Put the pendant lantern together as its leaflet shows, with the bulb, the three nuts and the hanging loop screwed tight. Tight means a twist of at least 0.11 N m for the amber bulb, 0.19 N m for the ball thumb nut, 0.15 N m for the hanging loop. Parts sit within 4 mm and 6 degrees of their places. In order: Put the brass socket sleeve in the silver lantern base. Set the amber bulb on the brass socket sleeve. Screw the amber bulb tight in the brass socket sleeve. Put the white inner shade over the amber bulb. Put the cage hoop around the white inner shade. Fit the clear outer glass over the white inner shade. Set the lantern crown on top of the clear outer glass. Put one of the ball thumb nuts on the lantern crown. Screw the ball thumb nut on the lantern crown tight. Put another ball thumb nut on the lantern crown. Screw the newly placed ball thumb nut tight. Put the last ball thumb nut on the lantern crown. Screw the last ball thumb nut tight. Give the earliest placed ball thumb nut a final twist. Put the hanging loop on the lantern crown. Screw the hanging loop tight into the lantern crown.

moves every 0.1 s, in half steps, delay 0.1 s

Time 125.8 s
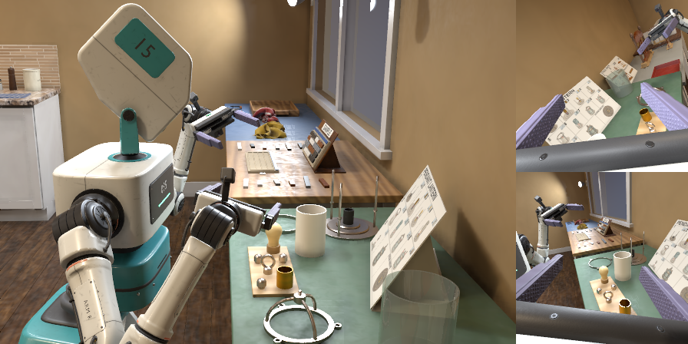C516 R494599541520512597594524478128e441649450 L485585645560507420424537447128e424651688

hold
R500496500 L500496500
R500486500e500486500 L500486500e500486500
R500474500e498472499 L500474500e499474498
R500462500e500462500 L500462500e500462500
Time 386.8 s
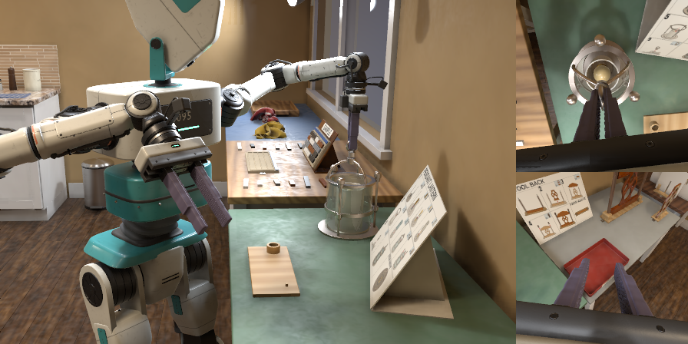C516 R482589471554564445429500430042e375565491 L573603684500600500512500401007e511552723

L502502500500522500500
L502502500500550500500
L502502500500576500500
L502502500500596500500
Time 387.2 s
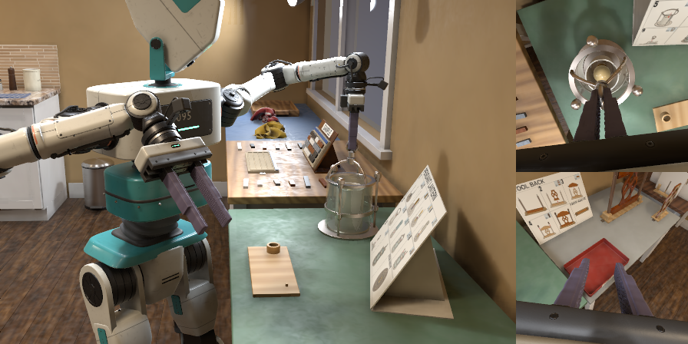C516 R482589471554564445429500430042e375565491 L573603684500600500486500401007e511552723

L502502500500604500500
L502502500500606500500
L502502500500606500500e506512500
L502502500500606500500
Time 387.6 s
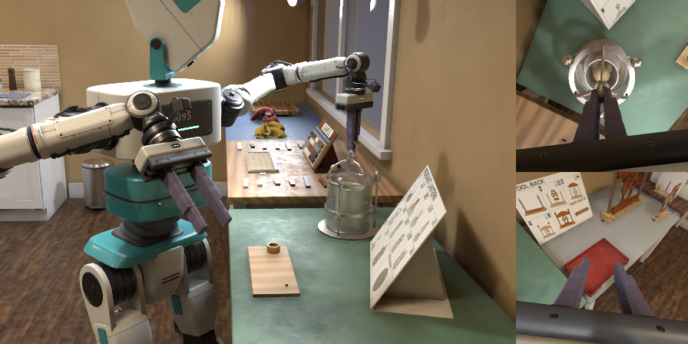C516 R482589471554564445429500430042e375565491 L573603684500600500420500440007e511553723

L502502500500606500500
L502502498500606500500
L502502498500606500500
L502502498500606500500
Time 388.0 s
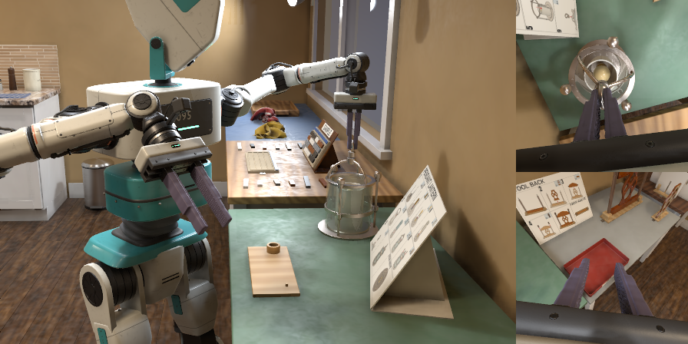C516 R482589471554564445429500430042e375565491 L573603684500600500402500517007e512554723

L502502498500606500500e504512500
L502502498500606500500
L502502498500606500500
L502502498500606500500
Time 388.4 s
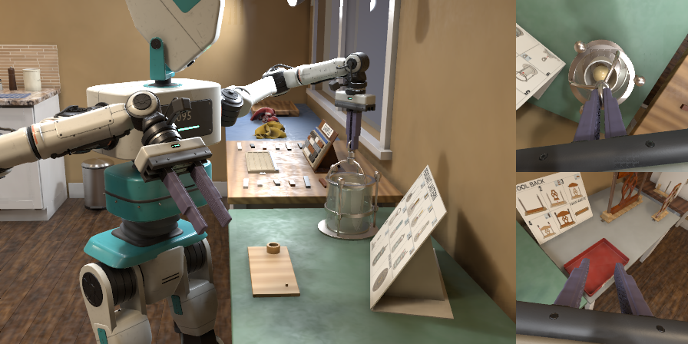C516 R482589471554564445429500430042e375565491 L573603684500600500445500584007e512556723

L502502498500606500500
L502504498500602500540
L502502498500584500540
L502502498500560500540
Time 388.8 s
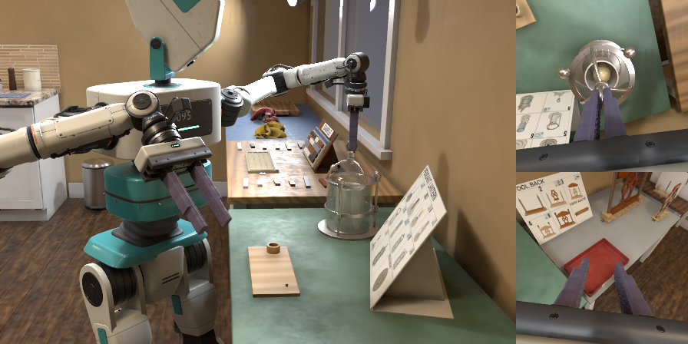C516 R482589471554564445429500430042e375565491 L573604684500600500520500598007e512556723

L500502500500532500540
L498502500500510500521
L500500500
hold
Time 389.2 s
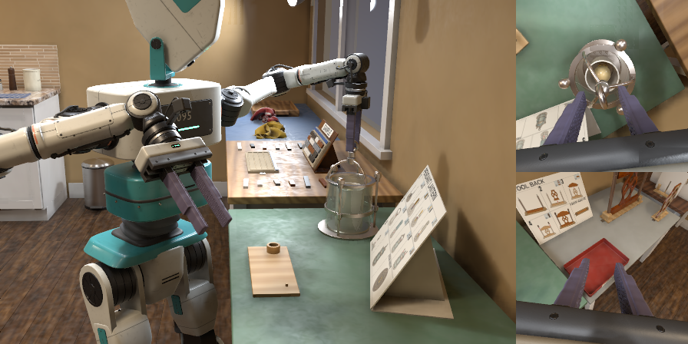C516 R482589471554564445429500430042e375565491 L573604683500600500540500592054e512556723

hold
hold
L498500500500476500500
L500500500500450500500e502504500
L500500500500424500500
